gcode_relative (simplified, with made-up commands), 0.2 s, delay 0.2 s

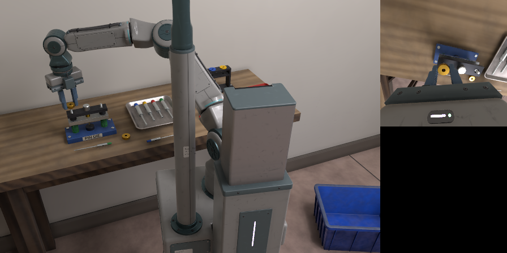R 384 490 137, 1 -1 -100, 50 -86 1, 29. Base. Camera -820 242 808, 82 -12 -56, -15 -99 -1

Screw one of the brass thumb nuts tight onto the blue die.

G91 G1 X0.3 Y0.0 Z-8.9 A0.0 B0.0 C0.0 S0.1
